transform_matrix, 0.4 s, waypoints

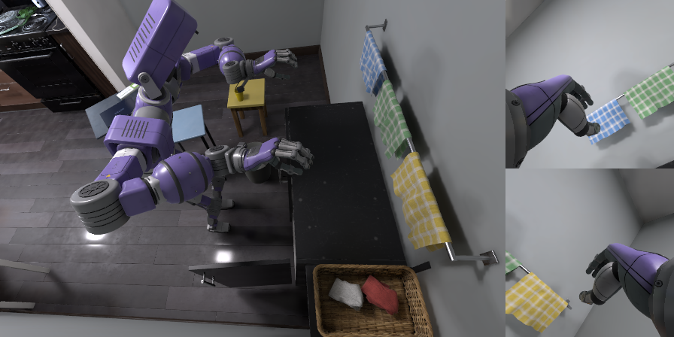R 577 -333 1246, 88 -31 -37, 41 8 91, 40, tips 15 19 124, 21 74 126, 4 74 126, -12 75 121. L 567 135 1161, 86 0 -50, -50 0 -86, 40, tips 15 -19 124, 21 -74 125, 4 -74 125, -13 -75 122. Base. Camera 541 -646 1750, -15 52 -84, 99 4 -15
right matrix: 0.253 0.408 0.877 0.577 0.947 0.081 -0.310 -0.333 -0.197 0.910 -0.366 1.246; gripper: 0.040; thumb: 0.015 0.019 0.124; index: 0.021 0.074 0.126; middle: 0.004 0.074 0.126; ring: -0.012 0.075 0.121
left matrix: -0.003 -0.502 0.865 0.567 -1.000 0.003 -0.001 0.135 -0.002 -0.865 -0.502 1.161; gripper: 0.040; thumb: 0.015 -0.019 0.124; index: 0.021 -0.074 0.125; middle: 0.004 -0.074 0.125; ring: -0.013 -0.075 0.122
base: 0.000 0.000 0.000

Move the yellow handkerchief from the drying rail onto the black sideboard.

right matrix: 0.279 0.431 0.858 0.556 0.950 0.008 -0.313 -0.403 -0.142 0.902 -0.407 1.233
left matrix: -0.002 -0.503 0.864 0.567 -1.000 0.002 0.000 0.135 -0.002 -0.864 -0.503 1.160
